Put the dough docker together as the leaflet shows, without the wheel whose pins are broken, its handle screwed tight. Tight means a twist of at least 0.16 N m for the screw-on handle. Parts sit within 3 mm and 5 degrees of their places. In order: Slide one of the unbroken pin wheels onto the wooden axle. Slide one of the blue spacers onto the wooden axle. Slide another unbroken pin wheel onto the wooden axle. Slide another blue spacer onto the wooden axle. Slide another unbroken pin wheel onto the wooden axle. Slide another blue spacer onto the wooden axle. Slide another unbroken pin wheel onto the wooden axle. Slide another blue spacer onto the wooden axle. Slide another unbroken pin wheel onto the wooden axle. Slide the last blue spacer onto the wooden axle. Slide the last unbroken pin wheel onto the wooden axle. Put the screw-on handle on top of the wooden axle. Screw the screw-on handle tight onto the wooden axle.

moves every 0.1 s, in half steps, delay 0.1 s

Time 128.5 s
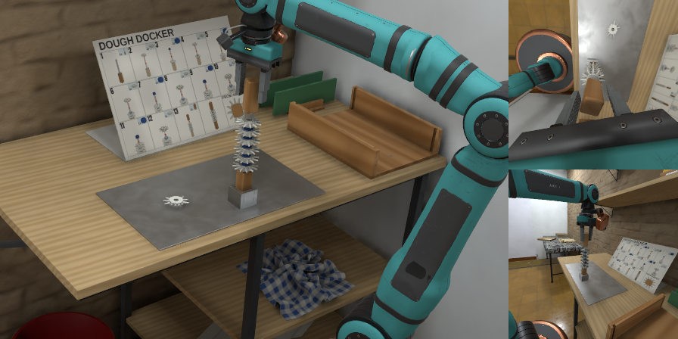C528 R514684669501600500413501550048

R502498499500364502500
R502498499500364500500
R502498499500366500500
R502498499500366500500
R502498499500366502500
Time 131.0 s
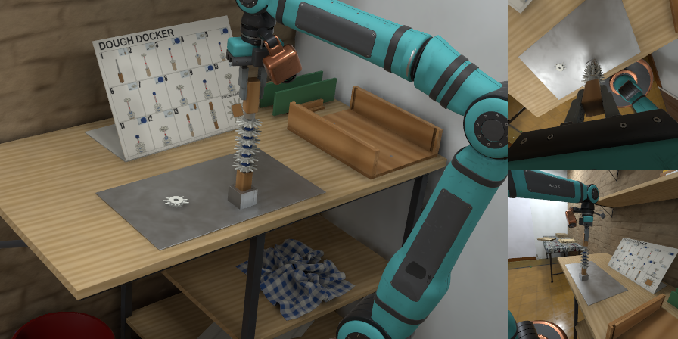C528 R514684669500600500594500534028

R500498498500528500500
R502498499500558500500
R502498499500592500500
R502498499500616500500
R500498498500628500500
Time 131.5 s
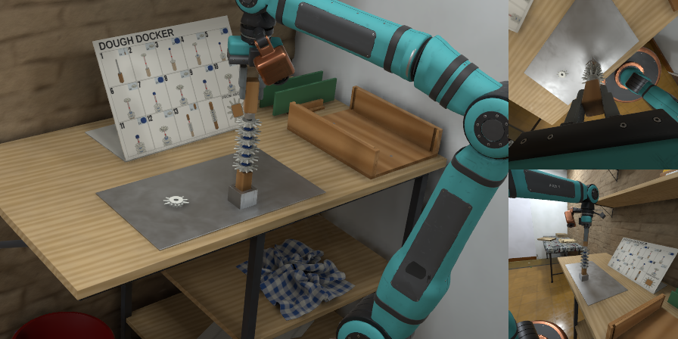C528 R514684669500600500600500505028

R500498498500632500500
R500498498502634500500
R502498499501634502500
R502498499501634502500
R502498500501634502500
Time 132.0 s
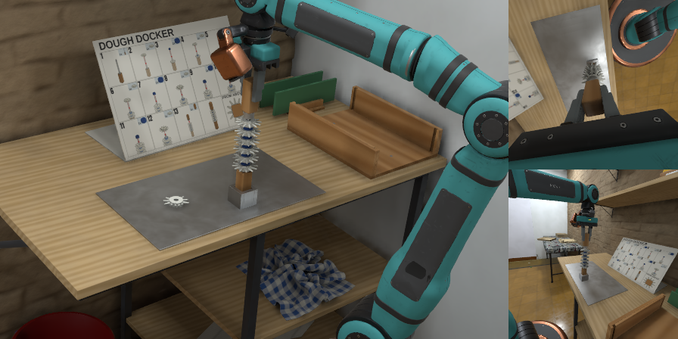C528 R514684669501600500557499418028

R500498500502634500500
R500498500502634500500
R500498498502634500500
R502498499502634500500
R502498499502634500500
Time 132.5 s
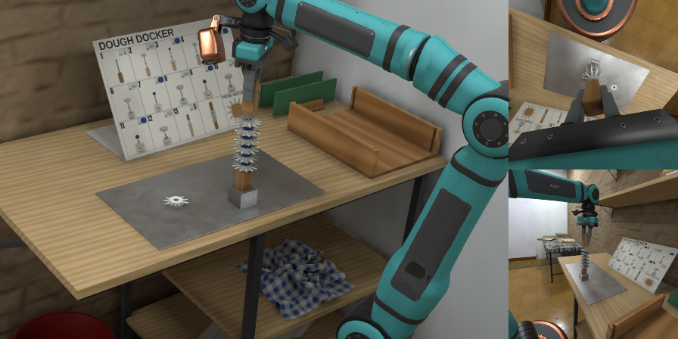C528 R514684669501600499458499409027

R502498499502634500500
R500498498502634500500
R500498498502634499500
R500498498502634499500
R502498499502634499500
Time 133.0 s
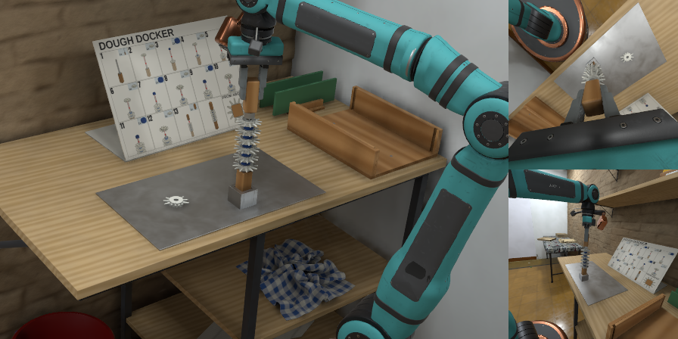C528 R514684669500600499401500490027

R502498499502634500500
R502498499502632500500
R502498500502616499500
R500498500500594498500
R500498500500564498500
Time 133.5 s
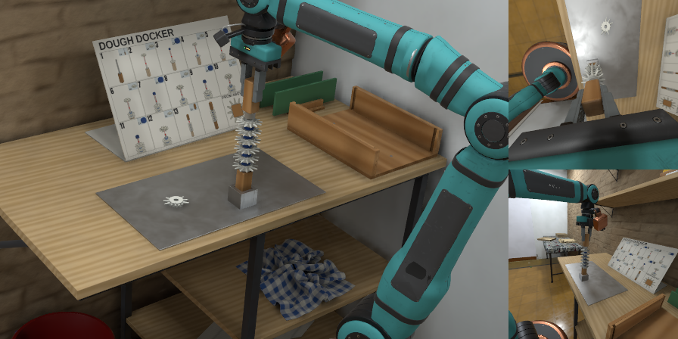C528 R514684669500600500439500579027

R502498499502540500521
R502498499502518500500
hold
hold
hold
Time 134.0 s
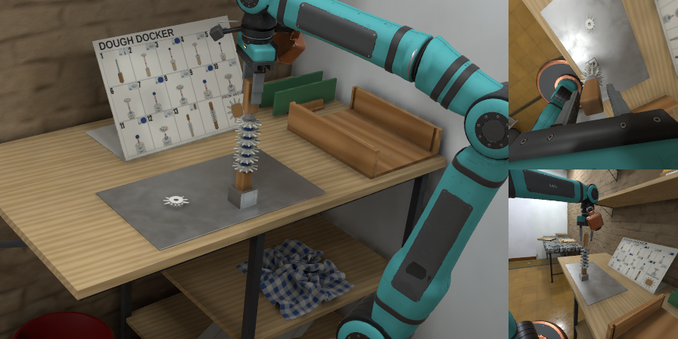C528 R514684669500600500466500594048

hold
R502498499500470500500
R502498499500438500500
R500498498500402500500
R500498498500382500500
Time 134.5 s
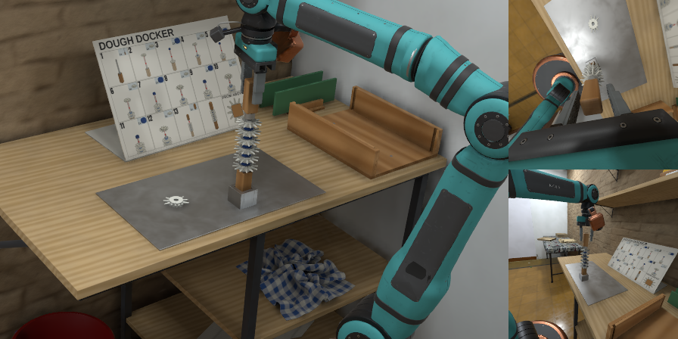C528 R514684669500600500452500588048

R500498498500370500500
R502498499500366500500
R502498499500364500500
R502498499500364500500
R502498499500364502500
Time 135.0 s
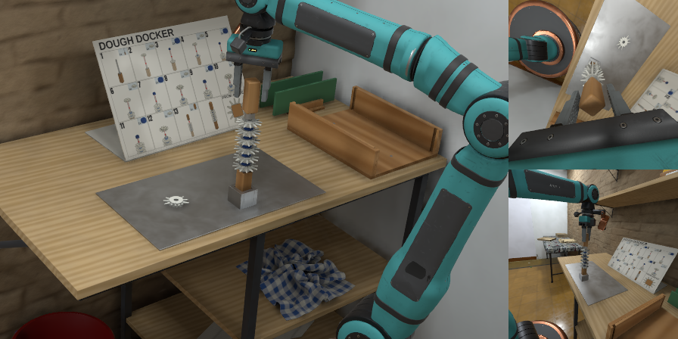C528 R514684669500600500400500510048

R502498499500366502500
R502498499500366502500
R500498498500366500500
R500498498500366500500
R500498498500366500500
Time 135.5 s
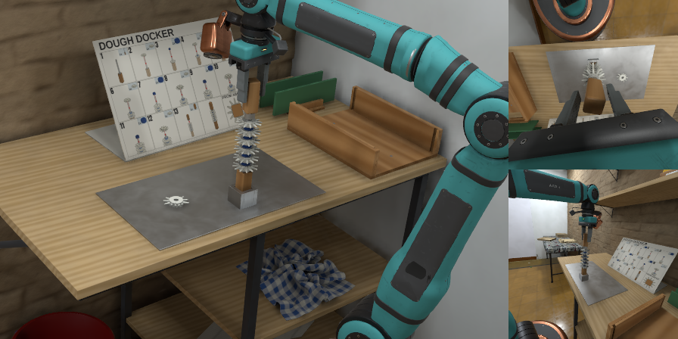C528 R514684669500600500442500419048

R502498499500366502500
R502498499500366502500
R502498499500366500500
R500498498500364500500
R500500498500364500500
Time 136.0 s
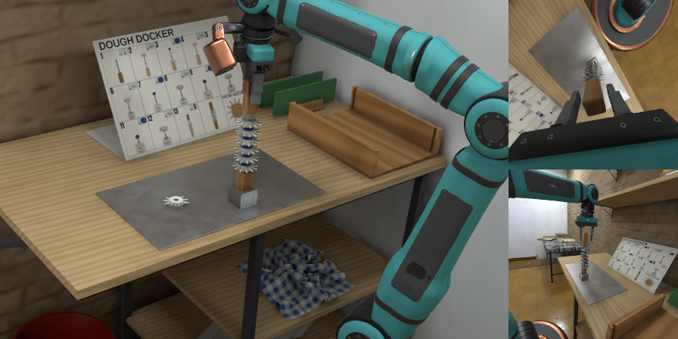C528 R514684669500600500540500408048

R500498498500366500500
R502498499500366500500
R502498499500368498500
R502498500500382498500
R500498500500402500500
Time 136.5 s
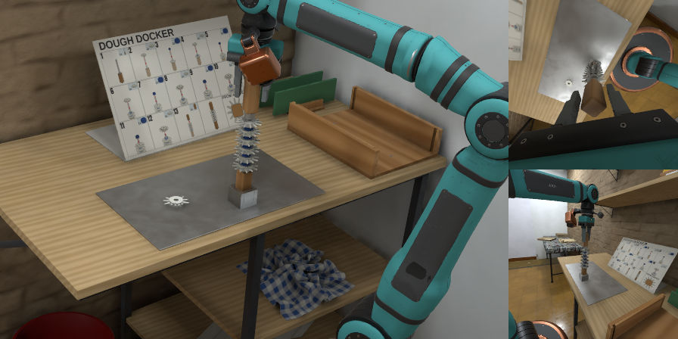C528 R514684669500600500599500489048

R500498498500438500500
hold
hold
R502498499500500500460
R502498499500500500460
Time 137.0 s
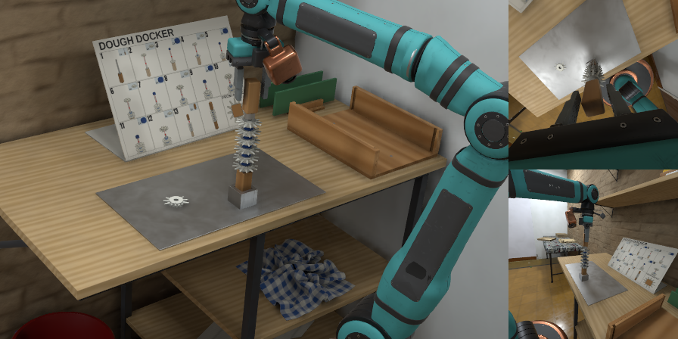C528 R514684669500600500594500534048

R502498499500500500462
hold
R500498498500506500500
R500498498500528500500
R500498498500558500500
